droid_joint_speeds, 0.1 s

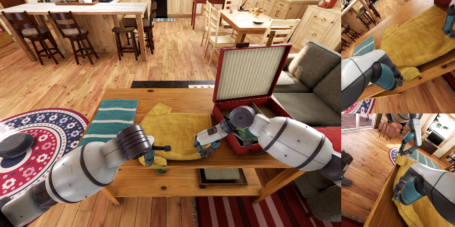R joints 58 53 -52 111 88 -66 -47, 555 -159 825, -5 2 -100, 3 100 2, 0, tips 21 46 153, 31 64 155, 4 59 154. L joints 49 38 -51 132 24 -103 66, 506 92 844, -21 -1 -98, -97 -9 21, 0, tips 21 -47 154, 30 -62 155, 7 -61 154. Torso joints 483. Base. Head 0 45. Camera 195 0 1449, 71 0 -71, 0 -100 0

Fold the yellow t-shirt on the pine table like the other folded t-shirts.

[0.12, -0.08, -0.02, -0.14, 0.15, -0.22, 0.02, 1.00, 0.000, 0.000, 0.000, 0.000, 0.000, 0.000, 0.000, 0.000, 0.000, 0.19, -0.10, 0.14, -0.17, 0.40, -0.14, -0.16, 1.00, 0.000, 0.000, 0.000, 0.000, 0.000, 0.000, 0.000, 0.000, 0.000, 0.002, 0.000, 0.000, 0.00, 0.00, 0.00]
